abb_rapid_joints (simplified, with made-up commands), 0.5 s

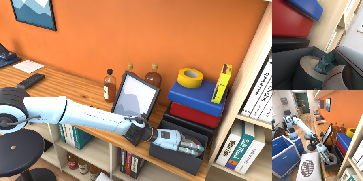R joints 92 15 55 48 -93 13 114, 193 -920 75, 2 -46 -89, -43 -80 41, 26, tips 13 36 149, 29 80 149, 5 80 149, -21 172 116, -45 147 101. Camera -276 -507 784, 77 -30 -57, -32 -94 7
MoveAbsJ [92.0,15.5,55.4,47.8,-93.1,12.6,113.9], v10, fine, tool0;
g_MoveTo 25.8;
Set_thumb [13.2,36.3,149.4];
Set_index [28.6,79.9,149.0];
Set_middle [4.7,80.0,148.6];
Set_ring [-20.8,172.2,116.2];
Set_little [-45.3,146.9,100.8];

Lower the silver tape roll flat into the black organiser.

MoveAbsJ [91.9,14.9,58.7,45.1,-94.5,12.8,115.3], v30, fine, tool0;
g_MoveTo 10.9;
Set_thumb [15.0,57.8,143.5];
Set_index [28.4,71.8,146.7];
Set_middle [4.4,70.0,145.3];
Set_ring [-21.5,172.1,116.3];
